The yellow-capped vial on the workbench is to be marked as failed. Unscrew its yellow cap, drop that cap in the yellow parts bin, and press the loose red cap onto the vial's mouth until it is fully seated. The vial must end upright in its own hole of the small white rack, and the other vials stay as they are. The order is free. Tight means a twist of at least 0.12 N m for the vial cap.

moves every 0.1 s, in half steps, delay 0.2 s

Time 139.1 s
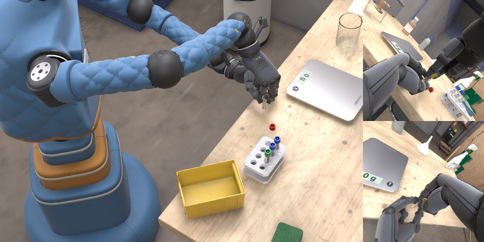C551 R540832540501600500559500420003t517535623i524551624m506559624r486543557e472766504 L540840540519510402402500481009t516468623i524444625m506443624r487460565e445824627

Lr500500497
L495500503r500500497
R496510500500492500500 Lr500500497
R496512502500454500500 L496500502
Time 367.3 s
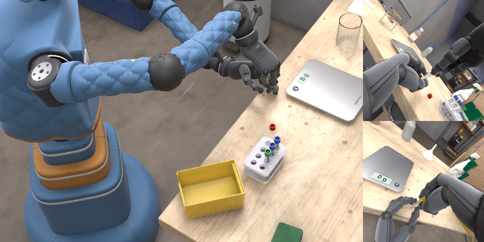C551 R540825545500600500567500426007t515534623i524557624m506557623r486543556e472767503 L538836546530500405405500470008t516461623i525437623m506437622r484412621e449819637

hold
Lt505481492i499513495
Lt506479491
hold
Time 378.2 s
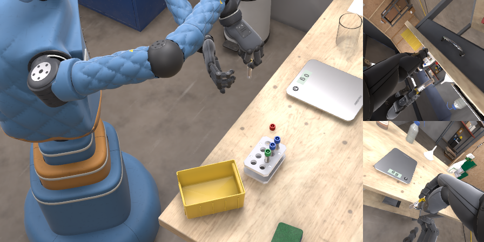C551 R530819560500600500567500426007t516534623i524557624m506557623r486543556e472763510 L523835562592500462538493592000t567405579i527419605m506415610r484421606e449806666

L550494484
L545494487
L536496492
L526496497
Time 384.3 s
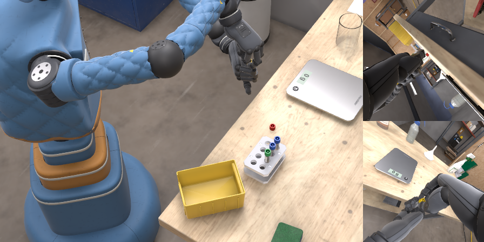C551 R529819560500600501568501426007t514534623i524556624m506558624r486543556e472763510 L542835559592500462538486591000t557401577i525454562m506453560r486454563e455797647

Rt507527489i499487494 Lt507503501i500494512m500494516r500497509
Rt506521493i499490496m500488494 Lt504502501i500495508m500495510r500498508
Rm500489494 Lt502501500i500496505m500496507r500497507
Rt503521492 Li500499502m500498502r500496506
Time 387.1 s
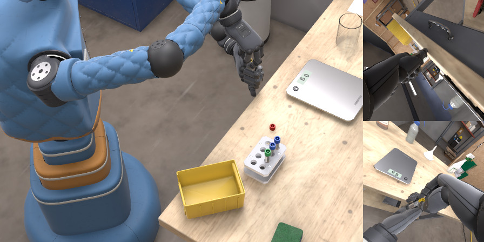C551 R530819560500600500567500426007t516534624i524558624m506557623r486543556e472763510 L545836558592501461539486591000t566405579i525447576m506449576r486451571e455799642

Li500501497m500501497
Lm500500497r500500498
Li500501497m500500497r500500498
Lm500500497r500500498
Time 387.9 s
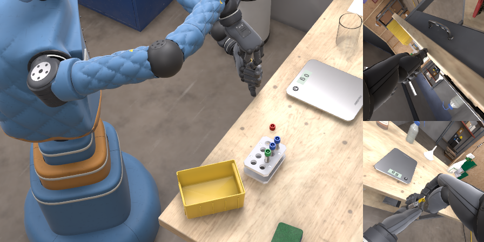C551 R530819560500600500567500426007t515533624i524557624m506557624r486543556e472763510 L545836558592501461539486591000t566405579i525449569m506449568r486451566e455799642

Lm500500497r500500498
Li500500498m500500497r500500498
Li500500498r500500498
Li500500498m500500497r500500498
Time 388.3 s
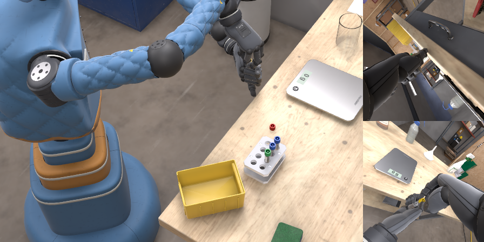C551 R529819560500600500567500426007t515533624i524557624m506557624r486543556e472763510 L545836558592501461539486591000t566405579i526449566m506450565r486451564e455799642

Li500500498r500500498
Li500500498m500500497r500500498
Li500500498r500500498
Li500500498m500500497r500500498
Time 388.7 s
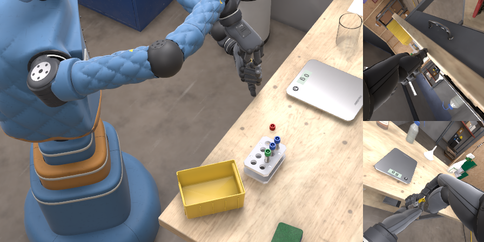C551 R529819560500600500567500426007t515533624i524557624m506557624r486543556e472763510 L545836558592501461539486591000t566405579i526449564m506451563r486452562e455799642

Li500500498r500500498
Rt504522492 Li500500498m500499497r500500498
Rt504524491m500489494 Li500500498m500499497r500500498
Rt505527489i499488495m500487493 Li500500498r500500498
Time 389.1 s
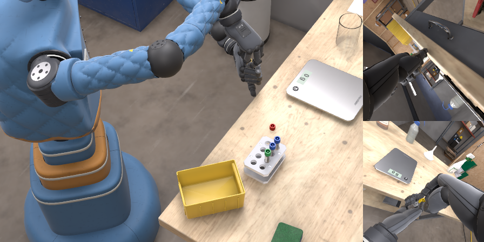C551 R529819560500600500567500426007t514533624i524556624m506557624r486543556e472763511 L545836558592501461539486591000t566405579i525450563m506452561r486453561e455799642

Rt505530487i499487494m500486492 Li500500498m500499497
Rt505531487i499486494 Li500500498m500499497r500500498
Rm500485492 Li500500498
Rm500485491 Li500499498m500499497r500500498
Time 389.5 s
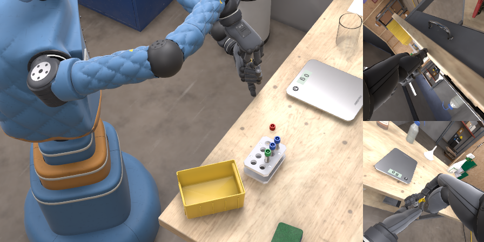C551 R529819560500600500567500426007t514534624i524556624m506557624r486543556e472763511 L545836558592501461539486591000t566405579i525451562m506453560r486453560e455799642

Li500499498
R497498499498496501500 L498496501i500499498m500499497r500500498e499516498
R496496500498484501500 L496494502496498497500i500499497m500499497e497520504
R492492502500470500500t507531486 L494492501493498499500r500499498e497518506
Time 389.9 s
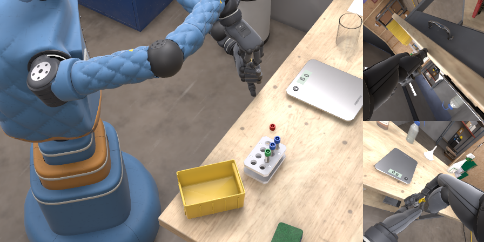C551 R529819560500600500568500426007t514534624i524556624m506557623r486543556e472763511 L545836558592501461539485591000t566405579i525452561m506454558r486454559e455799642

R489488504499458498500 L490488503491500500500i500499497m500499497e497514511
R487486505500446500500 L486486503491500500500r500499498
R486484508500438500500e487494446 L483486507492500502500t496498500i500499497m500499497
R484484509500434500500e485494447 L481486506490500503500t494497499m500499497
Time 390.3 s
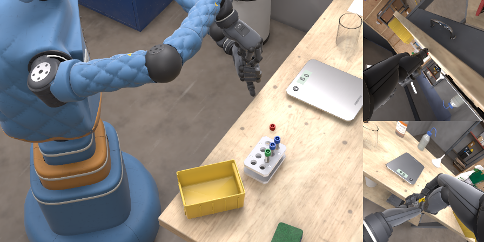C551 R528817561500600500587500451007t516534624i524557624m506557623r486543556e470762503 L544834558592500462538490592000t567405579i525453559m506455556r486454558e454802646

R484484509500434500500 L481486506490500503500t494497499i500499497r500499498
R484486509500440500500 L482488505490502503500t495498499
R489486508502450499500t503530487i499484493m500486492 L486488503492502502500t496498499r500499498
R489490506502462499500 L488490502t497499499r500499498
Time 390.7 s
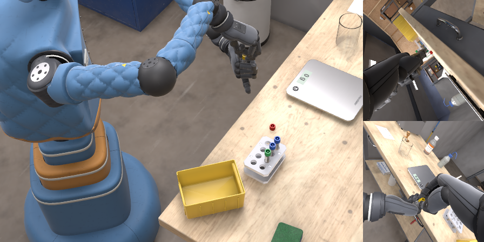C551 R525815562500600499600500491007t517534623i524558624m506556623r486543556e468761494 L541832559593500462538496593000t561403578i525454557m506456554r486455557e453804650

R493492504500474500500 L490492503496500500500t497499500r500499498
R495494503500486500500t501526489i499485494m500488494 Lr500499498
Rt501529487i499483493m500487493
R496496502 Lr500499498
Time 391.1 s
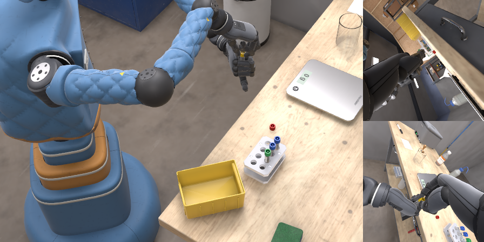C551 R524814563500600500599500515007t518534623i525558624m506556623r486543556e466763488 L540831560593500462538500593000t557401578i525454556m506456553r486455557e453805652

hold
Lr500499498
Lr500499498
hold
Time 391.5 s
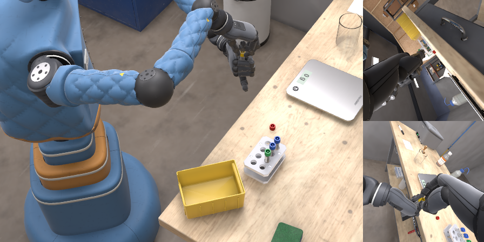C551 R524814563500600500599500516007t518534623i525558624m506556623r486543556e466763487 L540831560593500462538500593000t557401578i525454556m506456553r486456556e453805652

R496496502 Lr500499498
hold
Lr500499498
Rt500529487 Lr500499498
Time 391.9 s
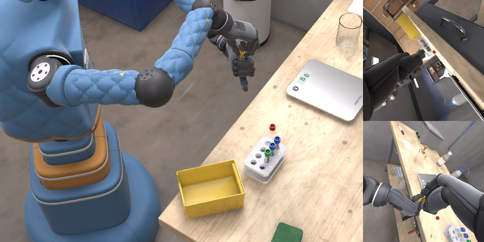C551 R524814563500600500599500516007t518534623i525558624m506556623r486543556e466763487 L540831560593500462538500593000t557401578i525454556m506456553r486456555e453805652

hold
Lt508505500i500500498m500499497
Lt514508501
Lt514509501i500499498m500499498r500499498
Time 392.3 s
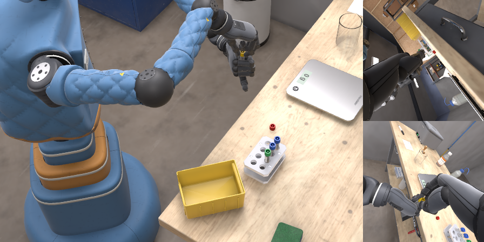C551 R524814563501600500599500516007t517535623i525558624m506557623r486543556e466763487 L540831560593500462538500593000t557401578i525455556m506456553r486456554e453805652

Lt514510501
R498498501 Lt513510500
Lt513511500i500498500
Lt512511499
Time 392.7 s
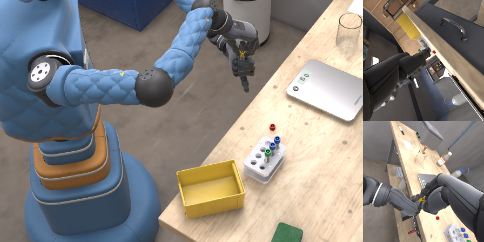C551 R524814563501600500599499516007t516535623i524558624m506557623r486543556e466763487 L540831559593500462538500593000t577414579i525456554m506457551r486457554e453805652

hold
hold
hold
Rt501521493
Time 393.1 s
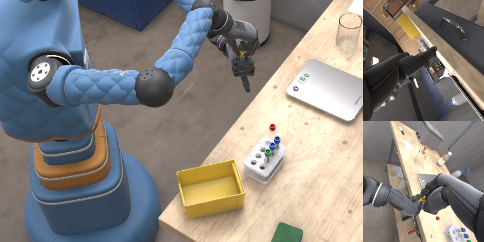C551 R524814564501600500599499516007t516535623i524558624m506557623r486543556e466763487 L540831560593500462538500593000t588424578i525456554m506457551r486457554e453805652

Rt502523492
hold
Ri499485493
hold
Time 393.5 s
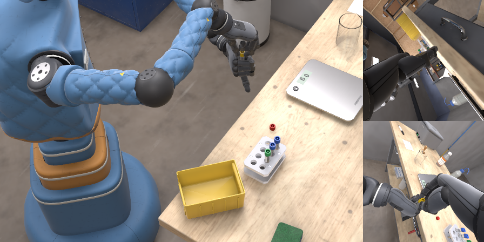C551 R524814564501600500599500516007t516533624i524556624m506556623r486543556e466763487 L540831559593500462538500593000t589425578i525456554m506457551r486457554e453805652

Rt501524492i499486494
hold
hold
hold
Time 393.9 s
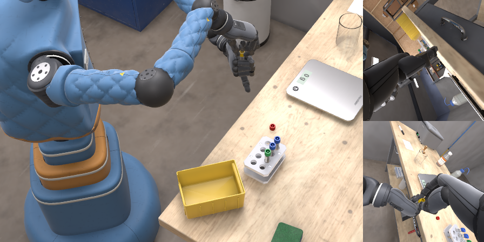C551 R524814564500600500599500516007t516532624i524556624m506556623r486543556e466763487 L540831559593500462538500593000t589425578i525456554m506457551r486457554e453805652

R495496498 L495496503498502501500
R492496498 L494498501496502505500
R490496494 L494498501494502506500
R489498492 L495498503494500506500
R489498492 L496498505496500505500
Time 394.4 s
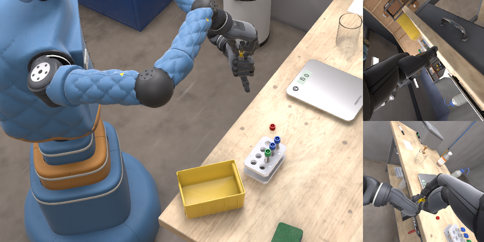C551 R523814563500600500599500516007t516533624i524556624m506556623r486543556e466763487 L539831559592501462538501592000t589425578i525456555m506457551r486457554e453805652

R489498492 L498498505496502505500
Lt511513498
hold
L501498511496500502500t510513497
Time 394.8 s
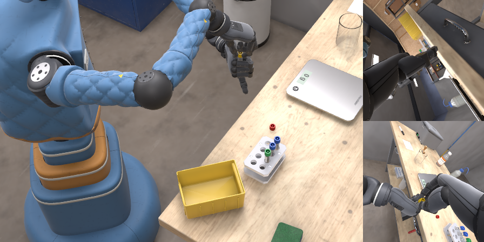C551 R522813562501600500599499516007t516534624i524557624m506557623r486543556e465763486 L538831558592503462538504592000t589425578i525456555m506457551r486456554e453805652

Lt507511498
hold
L501498511495502503500
R490498494 L500498509494502506500
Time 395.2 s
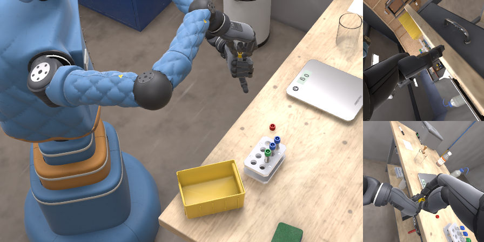C551 R522813562501600500599499516007t516534624i524558624m506557623r486543556e465763485 L539831558593503463537504593000t601440575i525456555m506457551r486456554e453806652

R486498492 L500500509492502507500
R485498490499500503500 L500500509492502507500
R484500488 L501500511493502508500
R483500489 L502500512491502509500
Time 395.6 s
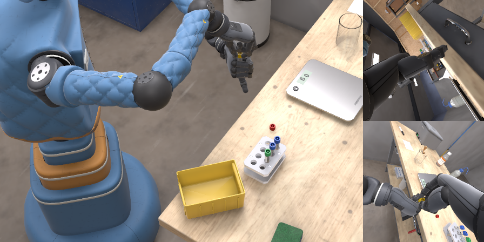C551 R522813562501600500599499516007t516535624i525559625m506558624r486543556e465763485 L538832558593503462537506593000t604445575i525456555m506457551r486456554e452806652

R483500489e495498491 L503500514490502510500
Re496494497
hold
hold
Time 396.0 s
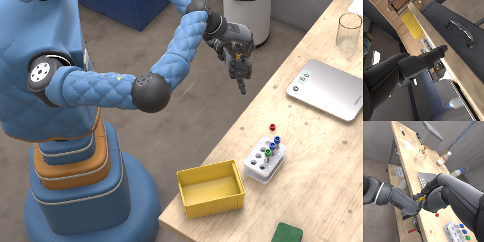C551 R520813561501600501599499517007t516537624i525561625m506559624r486543556e464762483 L537832557592505462537509592000t604445575i525457555m506457551r486456555e452807652

hold
R485500490 L508500519491502509500
R482500487 L507500517490502510500
R481502485 L507500517490502510500
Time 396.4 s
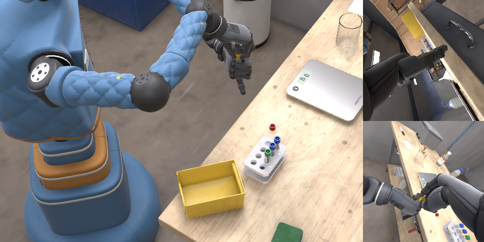C551 R520813561501600501599499517007t516537624i525561625m506560624r486543556e463762483 L537832557593506462537509592000t604445575i525457555m506457551r486456555e452808652

R481502485497496504500 L508502519489502513500
R483502489497468504500t501519492
R485502490497438504500t502517493
R489504488496424502500t502515494
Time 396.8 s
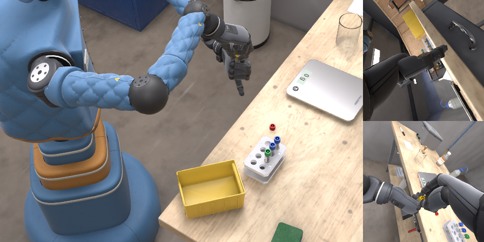C551 R518813560501600501598499522001t515544622i525569627m506553622r486543556e462764480 L536832556593508463536512592000t604445575i525457555m506457551r486456555e452809652

R490504490498426501500
R490504494499454503500e499518489
Re498502496
R493502495498498501500
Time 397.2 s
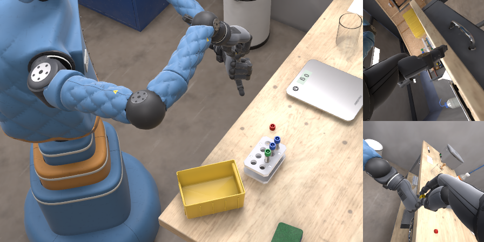C551 R518813559501600501574499567000t517547621i526571627m506551620r486543556e461769474 L537833557593508463535513593000t604445575i525457554m506457551r486456555e452808652

L493496499r500499499
hold
hold
R496482502 L498492505507500492500
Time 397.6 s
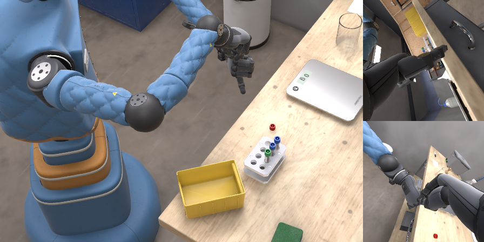C551 R517814558500600500572500569000t516547621i524555623m506551620r486543556e460769474 L538833558592509462536516592000t604445575i525456554m506457551r486457554e452806652

R496466502 L502490508513500482500
R496460502 L502490508515500481500
R496466502 L501492506516500482500
R497480504 L500492504509500488500
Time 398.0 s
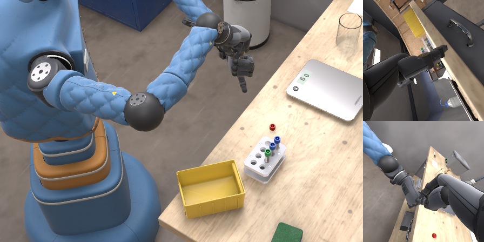C551 R517809558500600500572500569000t516547621i524555623m506551620r486543556e460767474 L539832559592504462538508592000t604445575i525456554m506457551r486457554e453805653

hold
R498498501
hold
hold
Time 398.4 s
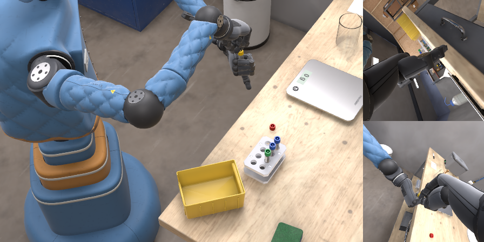C551 R517806558500600500572500569000t516547621i524555623m506551620r486543556e460766474 L540831560593500462538500593000t604445575i525456554m506457551r486457554e453805653

R496496502
R497496504t500485502i501507501m500511504r500497510
R502496508t500479502i501513501m500516504
R508498511t500476502i502518501m500516503
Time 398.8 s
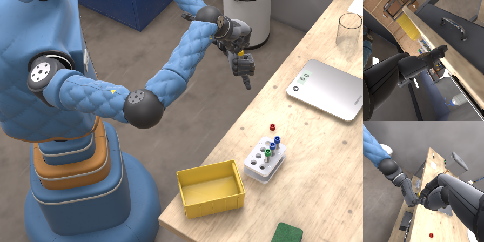C551 R517806558500600500572500569000t516547621i524555623m506551620r486543556e460766474 L540831560593500462538500593000t604445575i525456554m506457551r486457554e453805653

R513500516t500483501i501514501m500515502
R515498519m500509501
R516498521t500497500i500502500
R515498519m500501500
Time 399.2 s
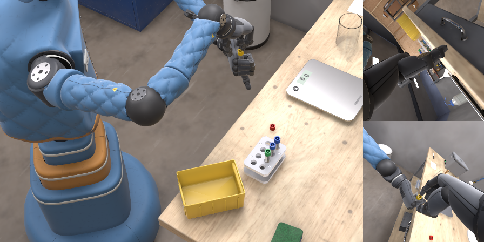C551 R520806561500600500572500569034t516522623i526573625m506571625r487540566e462766478 L540831560593500462538500593000t604445575i525456554m506457551r486457554e453805653

R511498517
R507498512
hold
hold
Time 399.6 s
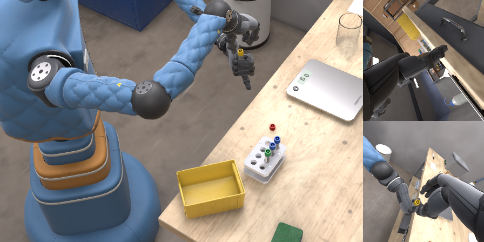C551 R523807564500600500572500569037t516520623i526574625m506574625r487540566e464766482 L540831560593500462538500593000t604445575i525456554m506457551r486457554e453805653

hold
R496508500
R494520501e504506503
R494524501e502508499
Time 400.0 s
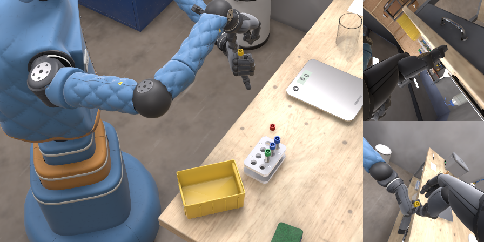C551 R523807564500600500572500569037t516520623i526574625m506574625r487540566e464767482 L540831560593500462538500593000t604445575i525456554m506457551r486457554e453805653

R494520501e503508501
R495518503
R495512503
R496506502
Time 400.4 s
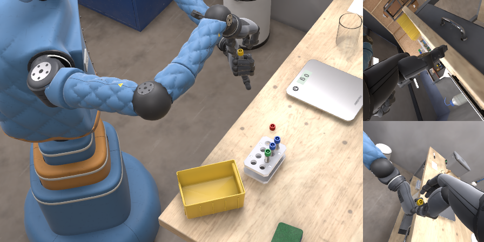C551 R523812564500600500572500569037t516520623i526574625m506574625r487540566e464768481 L540831560593500462538500593000t604445575i525456554m506457551r486457554e453805653

R496502502
hold
hold
hold
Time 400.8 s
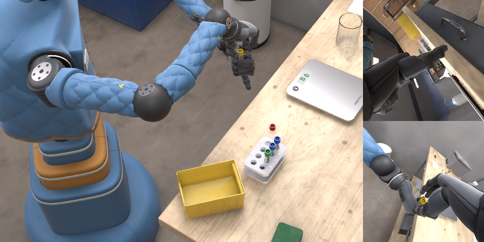C551 R523814565500600500572500569037t516520623i526574625m506574625r487540566e464769481 L540831560593500462538500593000t604445575i525456554m506457551r486457554e453805653

Rt500505500i500495500m500495500
hold
Ri500495500m500495500
Rt500504500i500495500m500495500
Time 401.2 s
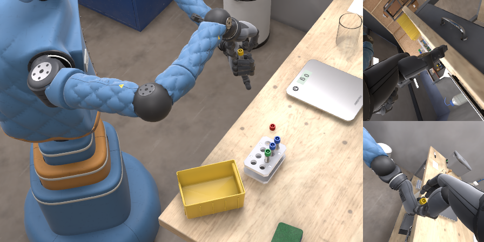C551 R523814565500600500572500569035t516521623i526572625m506572625r487540566e464769481 L540831560593500462538500593000t604445575i525456554m506457551r486457554e453805653

Ri500495500m500495500
Rt500504500i500495500m500495500
Rt500504500i500495500m500494500
Rt500504500i500495500m500494500
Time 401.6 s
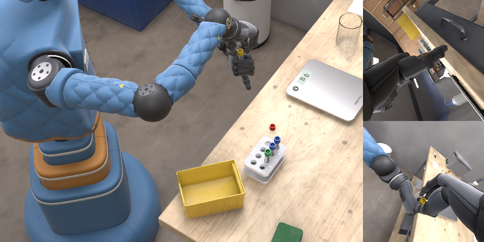C551 R523814565500600500572500569023t517527623i525566625m506565625r487540566e464769481 L540831560593500462538500593000t604445575i525456554m506457551r486457554e453805653

Rt500504500i500495500m500494500
Rt500504500i500495500m500494500
Rt500499500i499495500m500500499
Ri499494500
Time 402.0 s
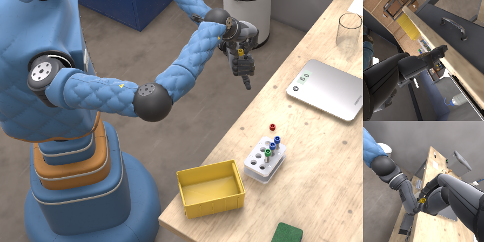C551 R523814565500600500572500569012t517531624i525559625m506559626r487540566e464769481 L540831560593500462538500593000t604445575i525456554m506457551r486457554e453805653

Rt501509498i500497499m500494498
Rt502521494i499493496m500488496r500501498
Rt503526491i499490495m500487495r500500497
Rt503524491r500500497
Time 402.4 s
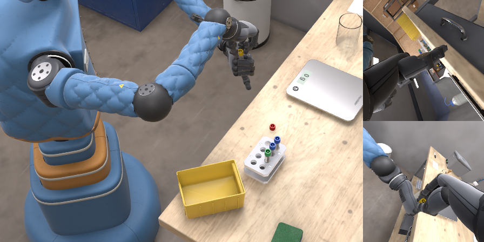C551 R523814565500600500572500569010t517531624i524556625m506558625r487540566e464769481 L540831560593500462538500593000t604445575i525456554m506457551r486457554e453805653

Ri499489496m500487494r500500497
Rr500500497
Rt502522492r500500497
hold
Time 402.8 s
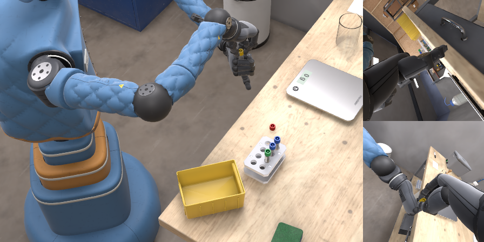C551 R523814565500600500572500569007t517533623i524556625m506557625r487540563e464769481 L540831560593500462538500593000t604445575i525456554m506457551r486457554e453805653

Rr500501497
hold
hold
Rr500501498
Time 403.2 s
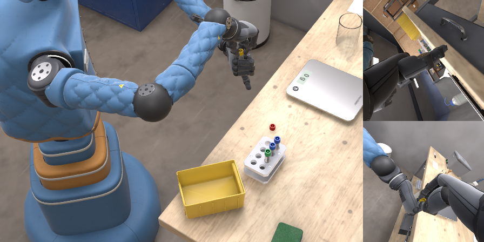C551 R523814565500600500572500569007t517533623i524556625m506557625r487541559e464769481 L540831560593500462538500593000t604445575i525456554m506457551r486457554e453805653

hold
hold
hold
hold
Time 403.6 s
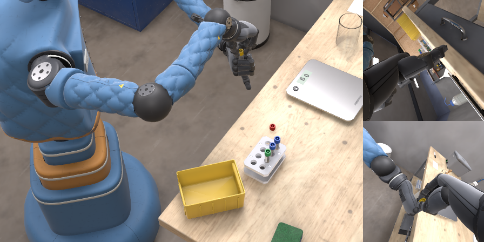C551 R523814565500600500572500569007t517533623i524556625m506557625r487542557e464769481 L540831560593500462538500593000t604445575i525456554m506457551r486457554e453805653

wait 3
Rm500486493r500501500
hold
hold
R495498498 L496498502498500501500
R492498498 L496498502499500503500
R492496498t502523491i499488495m500485492 L496498502499500503500
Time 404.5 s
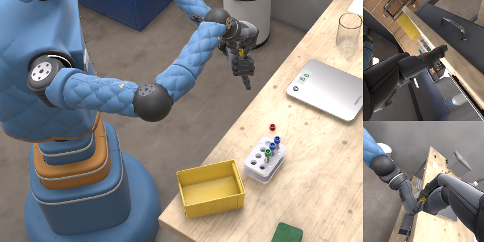C551 R523814565500600500572500569007t517533623i524556625m506557625r486543556e464769481 L540831560593500462538500593000t604445575i525456554m506457551r486457554e453805653

R492496498t503526489i499487494m500484491 L497496504497500504500
R489498497t503529487i499485493m500482490 L497498504
R488498495t504530487i499484493m500481490 L498498505497500504500
R487498493 L500500504496500505500
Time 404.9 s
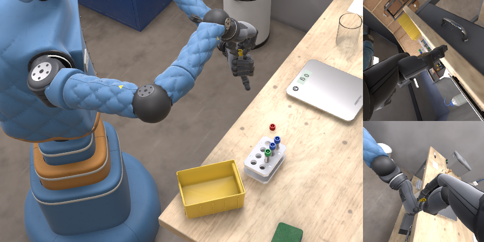C551 R522814564500600500572499569007t516533623i524556625m506557625r486543556e464769480 L539831559593501462538501593000t604445575i525456554m506457551r486457554e453805653

R487498493 L501500506497500506500
R485498494 L502500508497502506500
R485498494 L503498510495502507500
R485498492t504527488m500479488 L504500511495500507500
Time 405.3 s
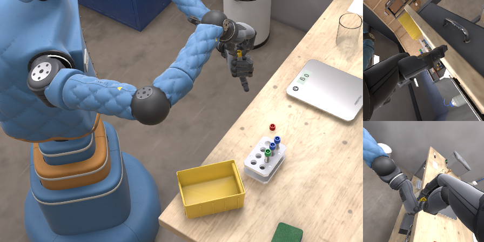C551 R521814563501600501572499569007t516535623i524557625m506558625r486543556e463769479 L538831558593502462538503593000t604445575i525456554m506457551r486457554e452806653

R485500492 L504500511495500507500
R485500494
Ri498481492 L508500514
Rt504528487i499482492m500480490
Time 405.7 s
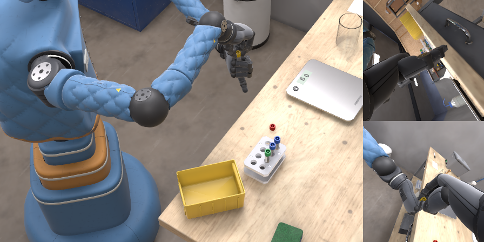C551 R520814562501600501572498569007t517536623i524558625m506560626r486543556e462769477 L538831558593503462538505593000t604445575i525456554m506457551r486456554e452807653

hold
hold
R488500495497484504500
R488500495497466504500
